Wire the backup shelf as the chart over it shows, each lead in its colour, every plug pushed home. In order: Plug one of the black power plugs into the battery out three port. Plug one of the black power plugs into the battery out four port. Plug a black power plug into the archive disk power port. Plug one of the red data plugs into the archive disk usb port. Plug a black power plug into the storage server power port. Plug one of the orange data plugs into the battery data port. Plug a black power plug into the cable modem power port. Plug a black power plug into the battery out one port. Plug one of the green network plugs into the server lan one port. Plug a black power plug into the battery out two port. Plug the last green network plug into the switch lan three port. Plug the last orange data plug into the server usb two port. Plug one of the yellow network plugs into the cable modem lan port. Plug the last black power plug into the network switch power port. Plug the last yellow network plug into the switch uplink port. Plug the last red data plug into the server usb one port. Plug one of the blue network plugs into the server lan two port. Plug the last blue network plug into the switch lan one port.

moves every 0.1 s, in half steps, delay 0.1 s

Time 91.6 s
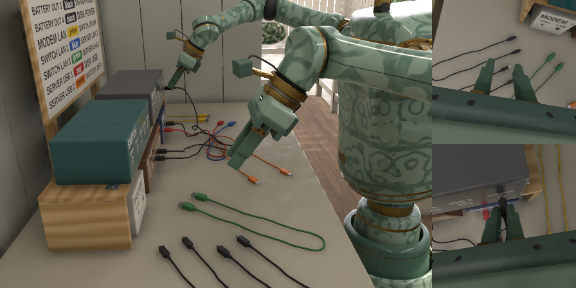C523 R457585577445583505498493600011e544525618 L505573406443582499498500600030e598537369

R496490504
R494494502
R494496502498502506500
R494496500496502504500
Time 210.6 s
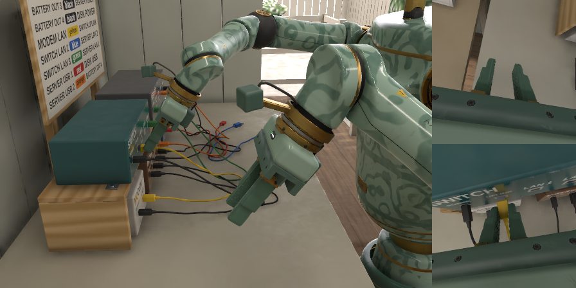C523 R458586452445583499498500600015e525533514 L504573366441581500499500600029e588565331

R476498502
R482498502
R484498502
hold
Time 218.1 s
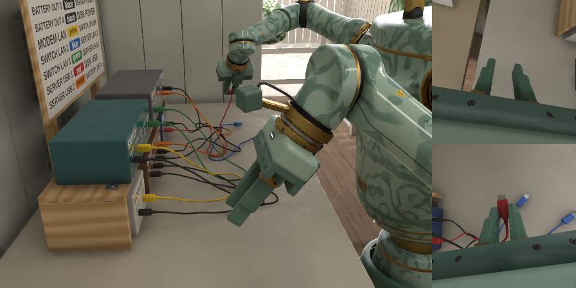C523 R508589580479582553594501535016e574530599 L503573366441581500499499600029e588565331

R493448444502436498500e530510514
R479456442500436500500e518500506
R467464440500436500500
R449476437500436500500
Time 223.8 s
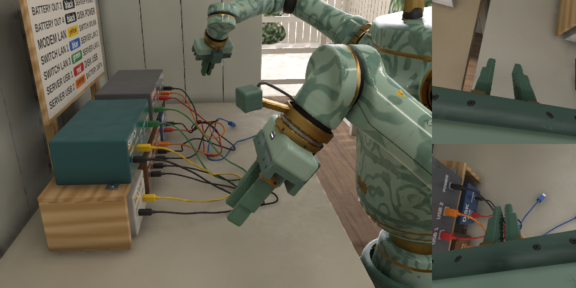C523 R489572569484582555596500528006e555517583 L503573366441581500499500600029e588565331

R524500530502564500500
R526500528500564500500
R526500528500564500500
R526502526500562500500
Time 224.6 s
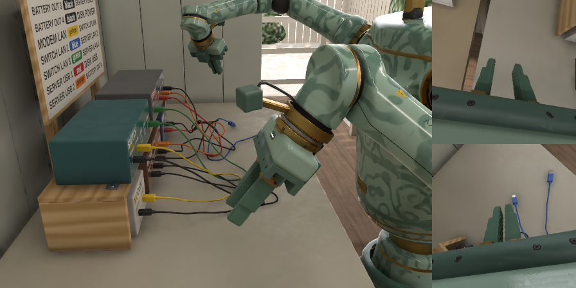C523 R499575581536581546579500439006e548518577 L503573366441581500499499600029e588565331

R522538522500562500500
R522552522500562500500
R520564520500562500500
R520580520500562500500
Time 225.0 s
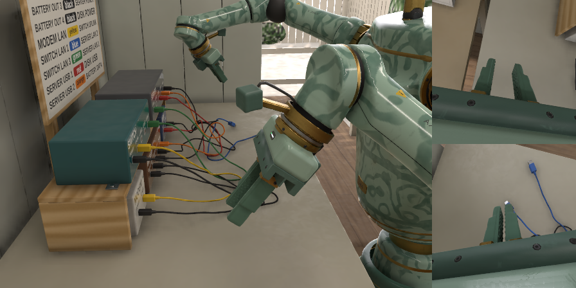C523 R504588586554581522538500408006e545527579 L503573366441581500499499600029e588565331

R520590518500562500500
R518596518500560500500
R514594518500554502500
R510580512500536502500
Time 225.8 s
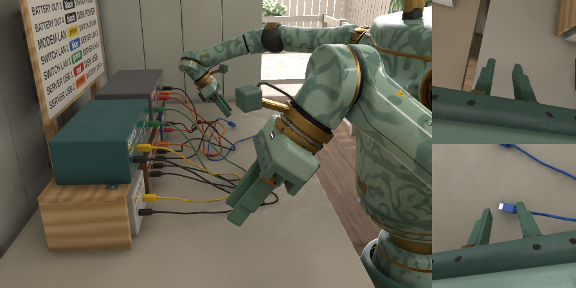C523 R508613590558581496494500400040e544547581 L503573366441581500499499600029e588565331

R502498500500500500500
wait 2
R500500500
hold
R502500500500498502500
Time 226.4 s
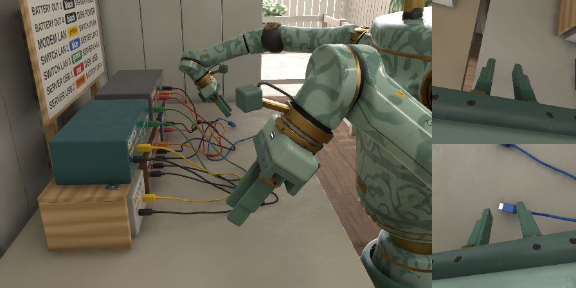C523 R508613590558581496494500400040e544547581 L503573366441581500499499600029e588565331

R504496500502492510500
R506494500502482520495
R508490500502472532500
R510488498501464540497
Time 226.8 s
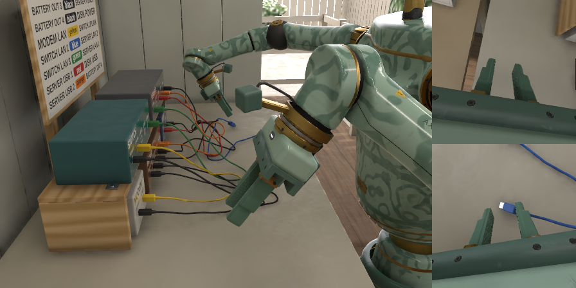C523 R509613590543590506509502400033e553545589 L503573366441581500499499600029e588565331

R508488496499456542500
R506490496495450538500
R502494496494446528500
R500498496496442518500
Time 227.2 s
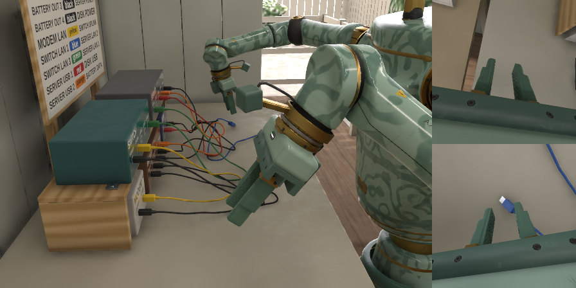C523 R510611589517598514545505411033e569544598 L503573366441581500499499600029e588565331

R496500494496440514500
R496500494494438512500
R496502496492440510500
R498502496494444510500
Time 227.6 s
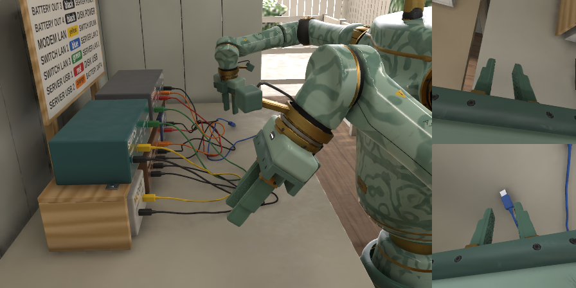C523 R509611588503599514575507434033e575545601 L503573366441581500499499600029e588565331

R498500496494456508500
R500500496496470504500
R500500498498486502500
hold
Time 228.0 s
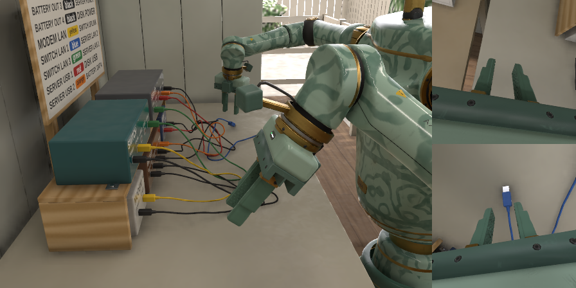C523 R508612587496599511588509454033e579546602 L503573366441581500499499600029e588565331

hold
R502514498496504498500
R502528498492508498500
R502538500490508498500
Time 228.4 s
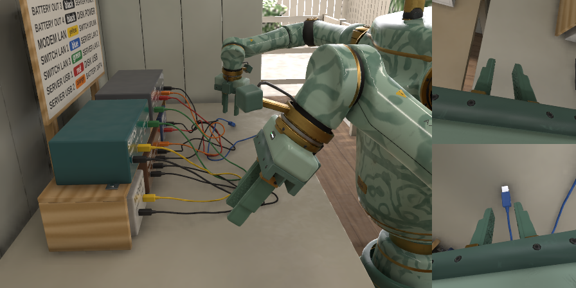C523 R509616587498600508587506451033e578546602 L503573366441581500499499600029e588565331

R502538500492508498500
R502532498
R502524498
R502514500
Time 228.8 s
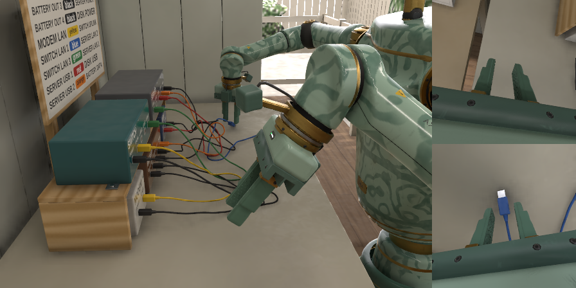C523 R509622587499600505585504448033e577548602 L503573366441581500499499600029e588565331

hold
hold
R500498500500500500467
hold
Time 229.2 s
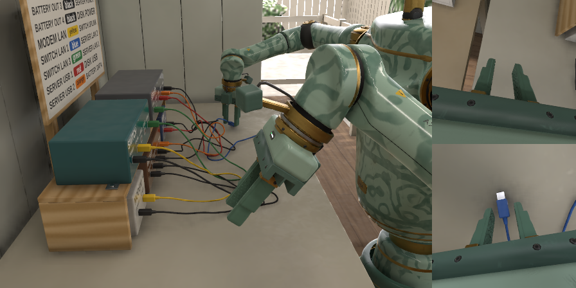C523 R509622587499600505585504448017e577548602 L503573366441581500499499600029e588565331

hold
hold
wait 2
R500476500
R502450498500496500500
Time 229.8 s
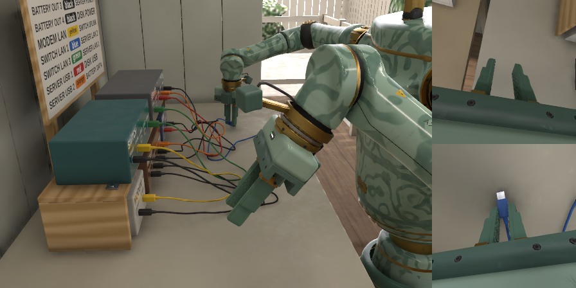C523 R509621587499600505585504448015e577548602 L503573366441581500499499600029e588565331

R504430486504482498500
R506424474508468496500
R509436462514454494500
R509450454516444494500
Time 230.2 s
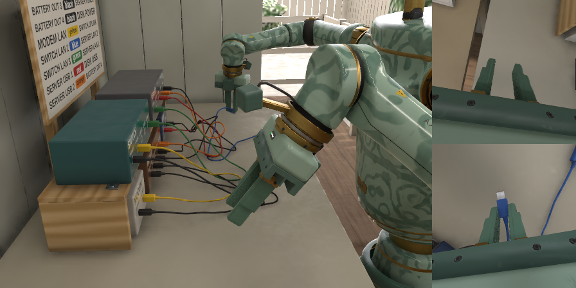C523 R510605581499599512596504473015e578545602 L503573366441581500499500600029e588565331

R509458450516440494500
R507460452516440496500
R503462452516440498500
R497462450518440500500
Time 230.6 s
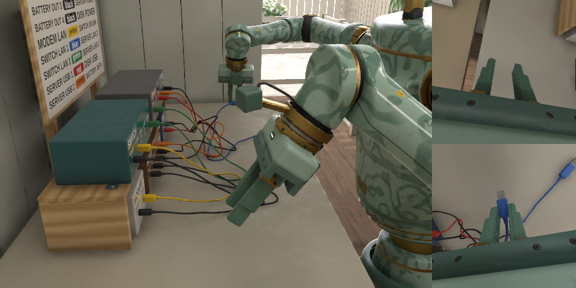C523 R511598572494598521599503512015e574542601 L503573366441581500499500600029e588565331

R489464450516440502500
R481466448516442504500e472472486 Le500500500
R473470448514442506500
R467470446514440508500
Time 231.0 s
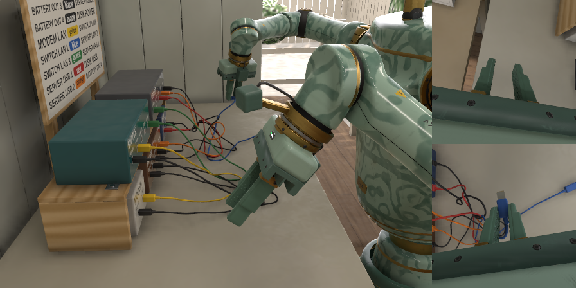C523 R506590560479594527582502558015e568536597 L503573366441581500499500600029e588565331

R459472443512440510500
R453474443512440510500
R445476443510440512500
R441476441508442514500
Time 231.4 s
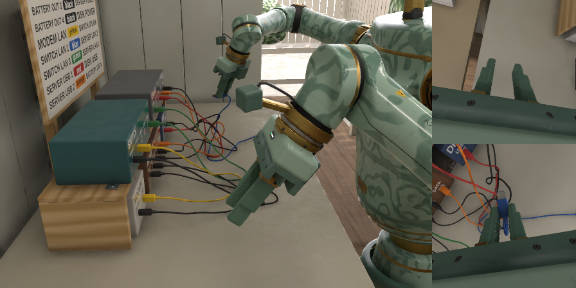C523 R495585547461590521549501587015e562533593 L503573366441581500499500600029e588565331

R437478439508442516500
R437478437506440516500
R435484443504446514500
R435492451500454514500
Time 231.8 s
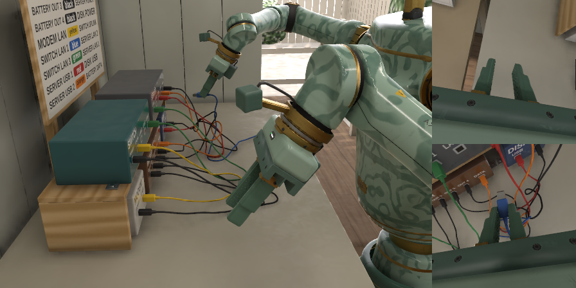C523 R481581535446584506511499599015e556533589 L503573366441581500499500600029e588565331

R434506465500468510500
R438518479498482506500
R446524491498492504500
R458522497
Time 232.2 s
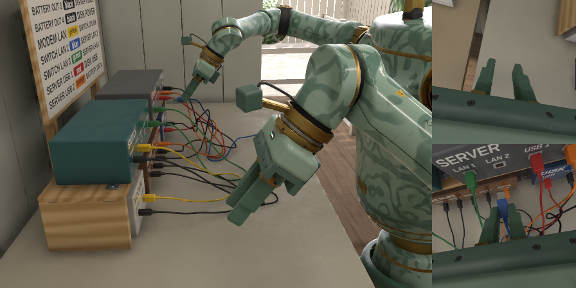C523 R470585531443582499498500600015e550535585 L503573366441581500499500600029e588565331

R478514502
R494504502
hold
hold
hold
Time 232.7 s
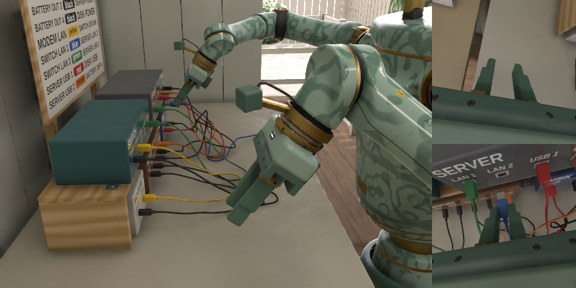C523 R467586531442582499498500600015e548536584 L503573366441581500499499600029e588565331

R488500508
R476502512
R474502510
R480500504
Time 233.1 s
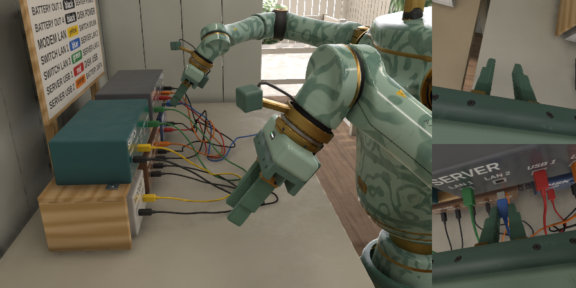C523 R463587533443582499498500600015e547537583 L503573366441581500499499600029e588565331

R484498502500500500500
R484498500
R484500500
R486500500
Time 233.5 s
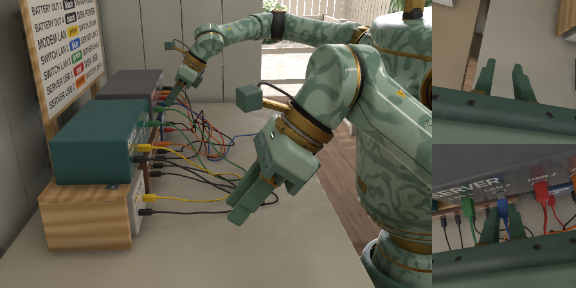C523 R459587533443582499498500600015e545537581 L503573366441581500499499600029e588565331

R490500502
hold
hold
hold
R486500502
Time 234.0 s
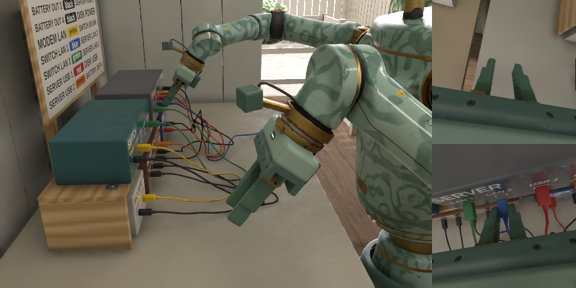C523 R459587533443582498498500600015e545537581 L503573366441581500499499600029e588565331

R476500500
R474500502
R476500502
hold
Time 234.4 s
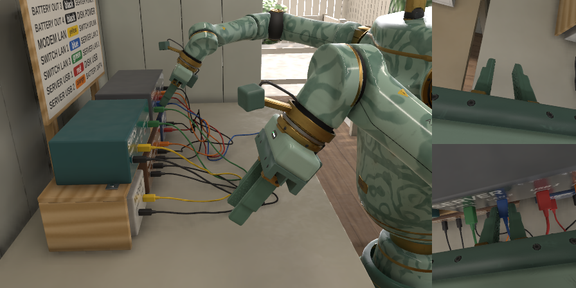C523 R457587533444583498498501600015e543537579 L504573366441581500499499600029e588565331

hold
hold
R490500502
R496500502500500504512
R498500502
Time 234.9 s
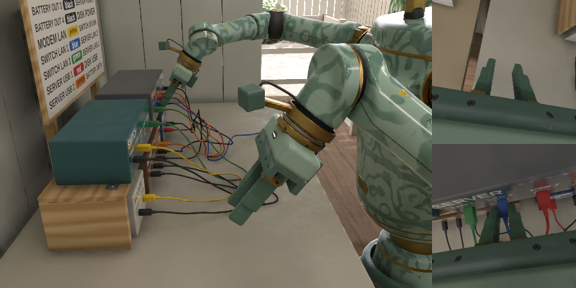C523 R456586533444583498498500600027e543537579 L503573366441581500499499600029e588565331

hold
hold
R506494500
R518482500
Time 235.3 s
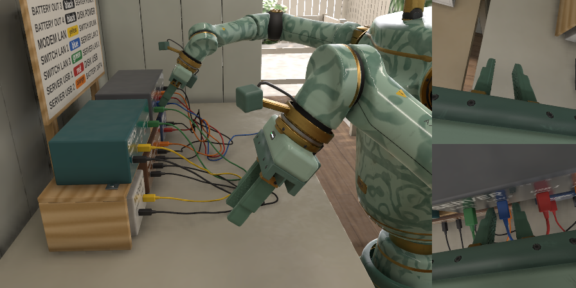C523 R457586533443582498498500600027e544537580 L503573366441581500499499600029e588565331

R538466501
R564454501502500502500
R584452505502504504500
R592464515500518504500
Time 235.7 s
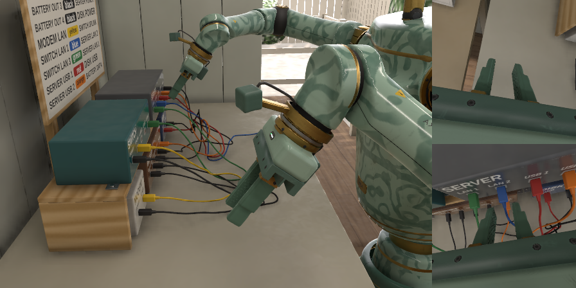C523 R469578533442581500499500600027e551533586 L503573366441581500499499600029e588565331

R592480525500532502500
R577502537500546500500
R563520545500558498500
R557530549500564498500
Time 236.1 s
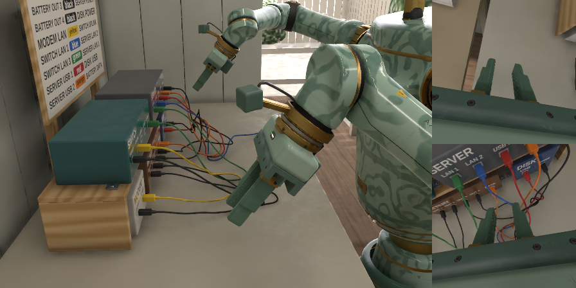C523 R485577540443581517529500596027e557531590 L503573366441581500499499600029e588565331

R555532549500564498500e498486494
R555532549500564498500e496486494
R557530547500564500500e492494492
R559532547500566500500e492502494
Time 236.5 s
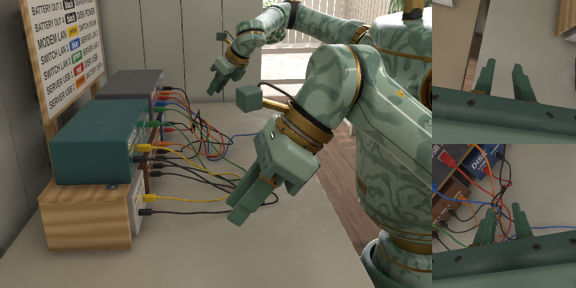C523 R497584550457581540569500573027e557530590 L503573366441581500499499600029e588565331

R559532547500566498503
R559534545500564498500
R559532543500564498500e500494498
R561530543500564498500
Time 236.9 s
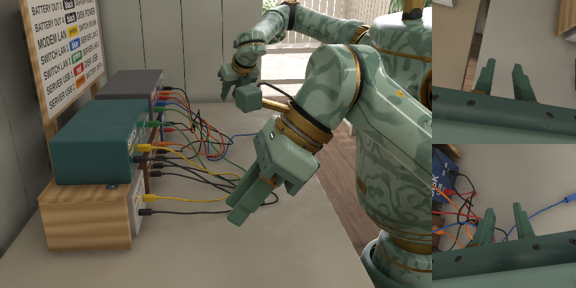C523 R509591559480581555594500534030e557530590 L503573366441581500499499600029e588565331

R561528543502564500500
R559532541500564498500
R559532539500562498500e514514514
R559530537500562500500e520514516
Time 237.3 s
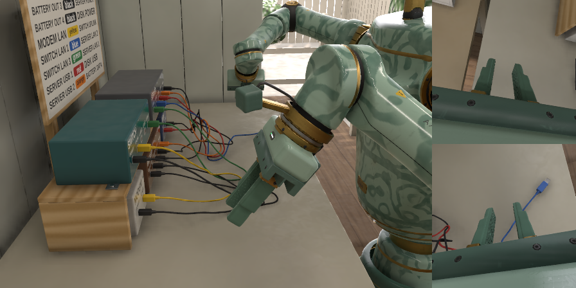C523 R522598568507581558599500488030e559533592 L503573366441581500499499600029e588565331

R560528535500562500500
R560530535500564498500
R558530535500564500500
R558532533500560500500
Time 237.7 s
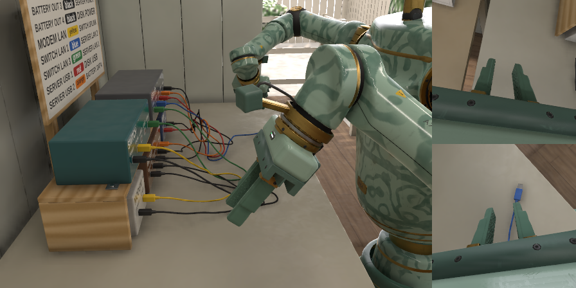C523 R534604575533581549583500445030e566538597 L503573366441581500499499600029e588565331

R552534529500554500500
R534540518500536500500
R516542508500518500500
R504526502
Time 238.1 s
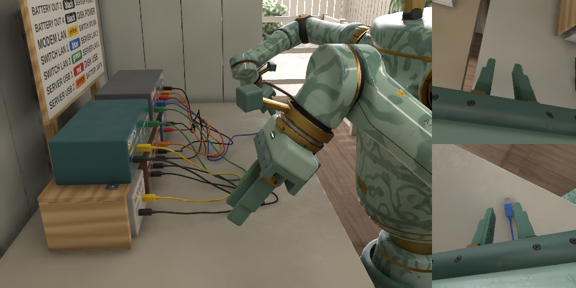C523 R542613580545581538564500423030e572544600 L503573366441581500499499600029e588565331

hold
R500500500
hold
R502504500
R502520500498502502500
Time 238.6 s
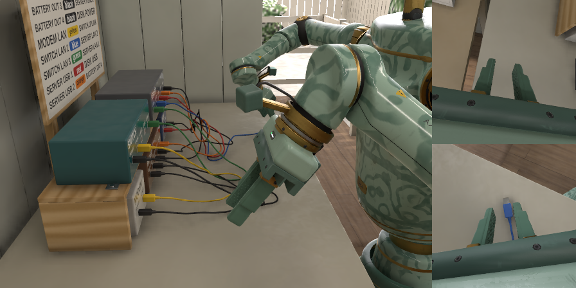C523 R542614580545581538565500424030e572545600 L503573366441581500499499600029e588565331

R504540498
R504546498498502502500
R504542500
R502528500498500502500
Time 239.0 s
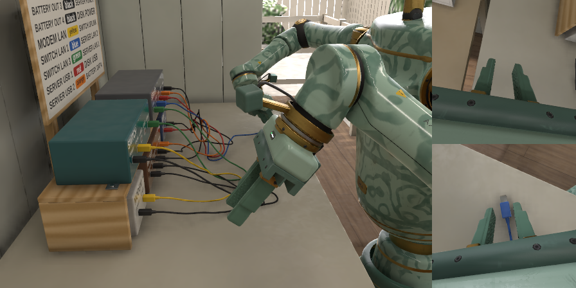C523 R542623580545581537563500423030e571548599 L503573366441581500499499600029e588565331

R500516500
R500510500
R500510500
hold
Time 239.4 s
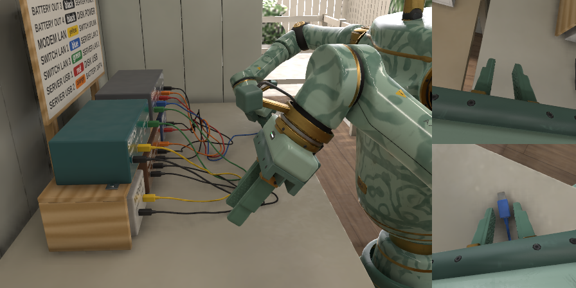C523 R542625580544582536563500423030e570549599 L503573366441581500499499600029e588565331

R502504500500500500470
hold
hold
hold
